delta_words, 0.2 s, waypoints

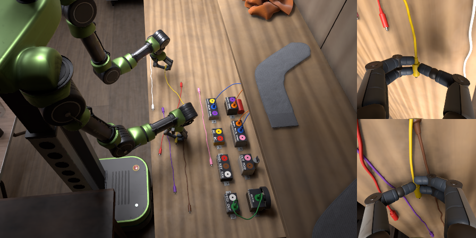R -11 1281 759, 9 99 -6, 98 -10 -18, 0, tips 0 -10 126, 12 4 129, -12 12 131. L -77 1235 1215, 37 93 -3, -90 37 22, 4, tips 0 10 125, 12 -11 129, -12 -11 130. Base. Camera 1284, 0 82 57, 100 0 0

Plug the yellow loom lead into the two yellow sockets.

R right 0 close 1t500496501i500508500m500502498 L right 0 close 4t500480483i500520487m500521486 B500500500
